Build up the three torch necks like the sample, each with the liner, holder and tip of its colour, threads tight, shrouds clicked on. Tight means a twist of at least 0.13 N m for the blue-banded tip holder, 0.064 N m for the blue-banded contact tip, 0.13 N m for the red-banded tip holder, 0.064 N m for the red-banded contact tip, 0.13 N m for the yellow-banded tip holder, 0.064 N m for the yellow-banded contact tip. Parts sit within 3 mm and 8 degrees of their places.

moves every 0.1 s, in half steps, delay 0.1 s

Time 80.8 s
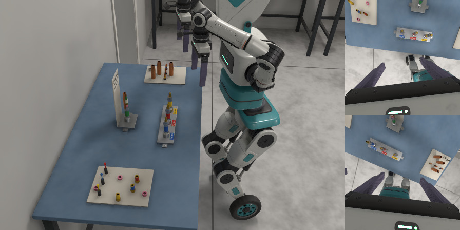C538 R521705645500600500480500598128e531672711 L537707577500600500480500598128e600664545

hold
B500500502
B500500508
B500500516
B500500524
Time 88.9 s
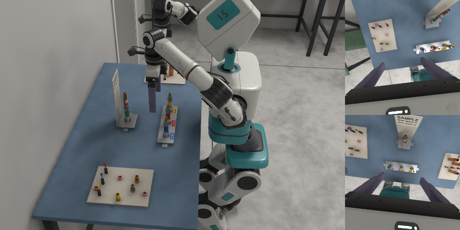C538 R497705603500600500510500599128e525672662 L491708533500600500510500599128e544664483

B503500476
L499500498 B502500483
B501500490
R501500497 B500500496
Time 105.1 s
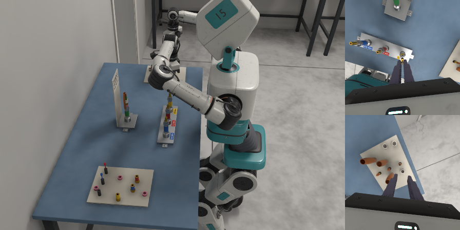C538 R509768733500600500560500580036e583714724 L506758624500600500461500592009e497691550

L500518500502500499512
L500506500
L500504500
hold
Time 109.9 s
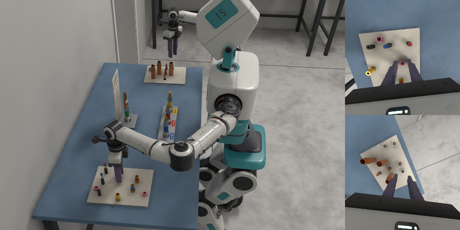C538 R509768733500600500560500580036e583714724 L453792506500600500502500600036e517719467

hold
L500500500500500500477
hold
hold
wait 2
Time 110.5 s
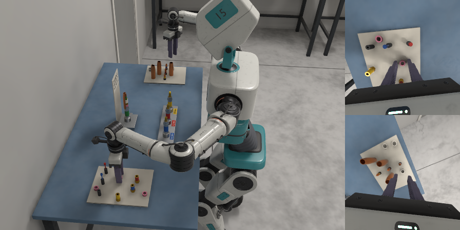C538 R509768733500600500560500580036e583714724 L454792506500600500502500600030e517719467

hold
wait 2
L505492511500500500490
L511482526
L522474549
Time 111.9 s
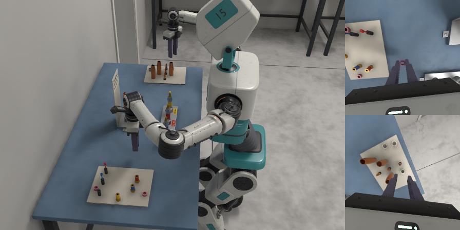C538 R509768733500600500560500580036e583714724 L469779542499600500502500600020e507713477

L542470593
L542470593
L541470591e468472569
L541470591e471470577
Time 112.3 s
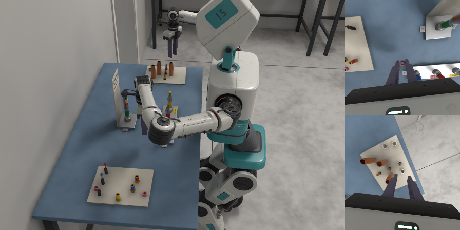C538 R509768733500600500560500580036e583714724 L479772563500600500502500600020e498708491

L542470593e475470581
L542470593e481472583
L541468591e486474585
L541470591e491476587
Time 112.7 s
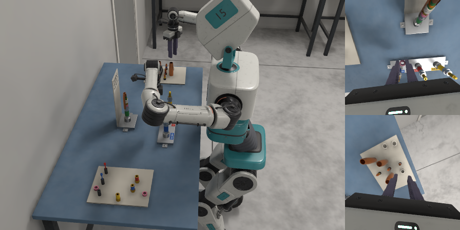C538 R509768733500600500560500580036e583714724 L488765584500600499502501600020e493701509

L541470591e499474590
L542470593
L542472593
L540476589
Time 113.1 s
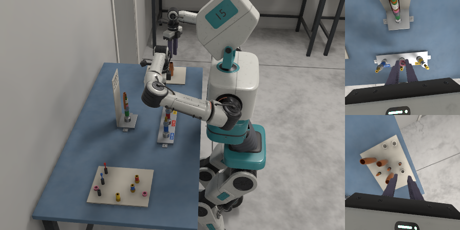C538 R509768733500600500560500580036e583714724 L497758604500600499502501600020e492695530

L537482582
L528492562
L518502540
L506506519
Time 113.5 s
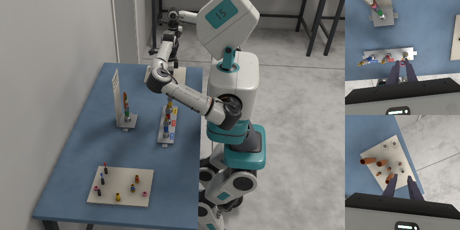C538 R509768733500600500560500580036e583714724 L505754622500600499502501600020e496693548

L501506506
L500506500
L500504500
hold
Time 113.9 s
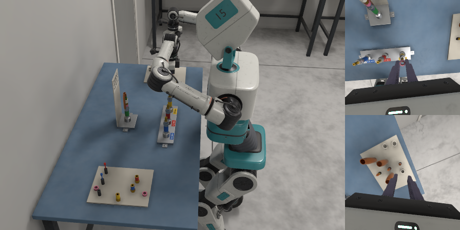C538 R509768733500600500560500580036e583714724 L506756624500600500502500600020e496693550

hold
hold
L500514500
L500526500
L499526498
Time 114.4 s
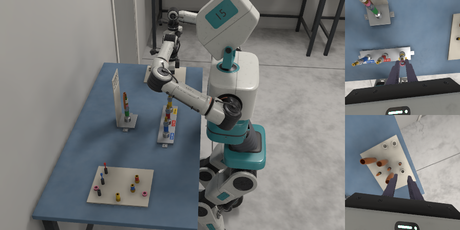C538 R509768733500600500560500580036e583714724 L506757624500600500502500600020e496694550

L499518498
L500512500
L500510500
hold
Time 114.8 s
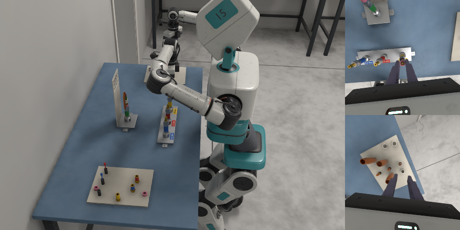C538 R509768733500600500560500580036e583714724 L506761624500600500502500600020e495696550

hold
hold
L500514500
L500526500
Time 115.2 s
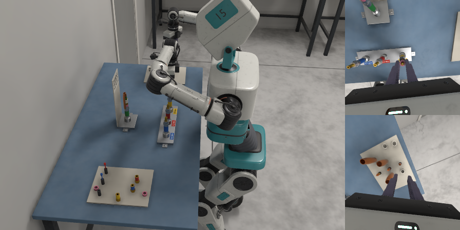C538 R509768733500600500560500580036e583714724 L506762624500600500502500600020e495696550

L500524500
L500514500500500500515
L500506500500500500512
hold
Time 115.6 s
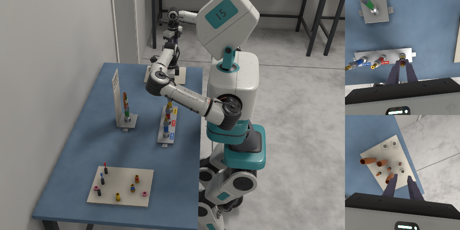C538 R509768733500600500560500580036e583714724 L506767624500600500502500600020e494699550

L500502500
hold
hold
hold
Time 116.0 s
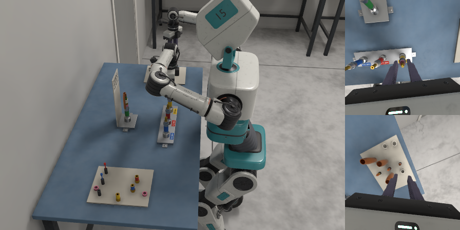C538 R509768733500600500560500580036e583714724 L506767624500600500502500600032e494699550

hold
L500476500500490500500e506480499
L500452500500480500500
L499432498500476500500
L498426490500472500503
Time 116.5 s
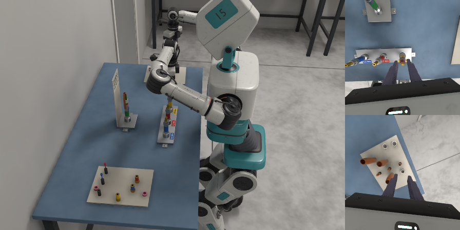C538 R509768733500600500560500580036e583714724 L506762624500600500495500600032e495695550

L490444467500470500500
L479474444500470500500
L472500423500470500500
L469516407499470498497
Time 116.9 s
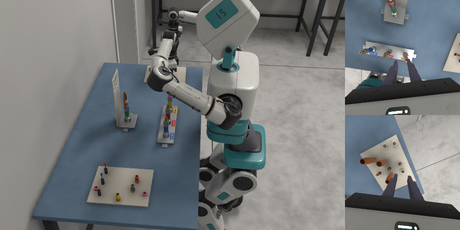C538 R509768733500600500560500580036e583714724 L504750617499600500473499596033e496689542

L466520401499470498500e492506400
L464520400497470499500e501506401
L466520399498470501500e507512403
L466522399498470501500e511518403
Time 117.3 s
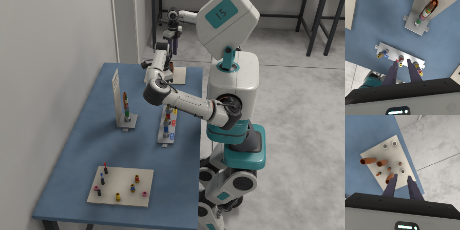C538 R509768733500600500560500580036e583714724 L496754596500600501451499587030e494690520

L464520400499470498500e518520404
L466520399499470498500e524522408
L466520399498470501500e529524414
L465520402498470501500e534526419
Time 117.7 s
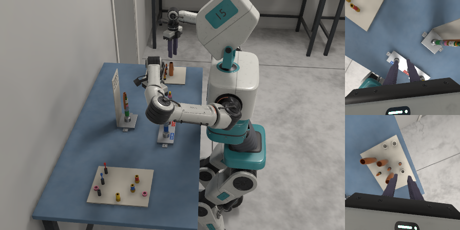C538 R509768733500600500560500580036e583714724 L489759573500600501432499573030e498695498

L464520400497470499500e538526424
L466520399497470499500e542526428
L466520401498470501500e545528434
L464520400498470501500e544528443
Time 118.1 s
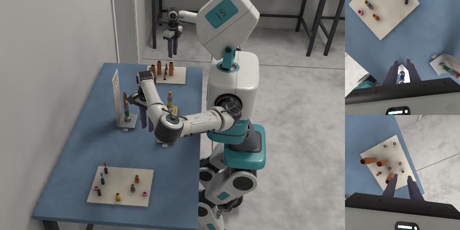C538 R509768733500600500560500580036e583714724 L481763551500600501417500555030e507701481

L464520400498470501500e546530446
L466520399498470501500e545528453
L466520399498470501500e542524461
L465520402498470501500e538522468
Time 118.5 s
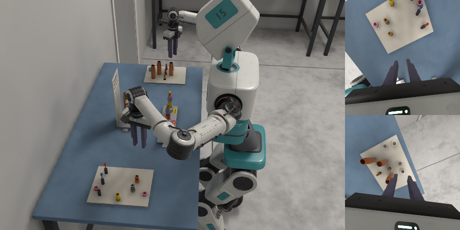C538 R509768733500600500560500580036e583714724 L473768529500600500406500534030e518708468

L465520402500470500500e534520474
L466520399500470500500
L464520400498470501500
L465520402498470501500
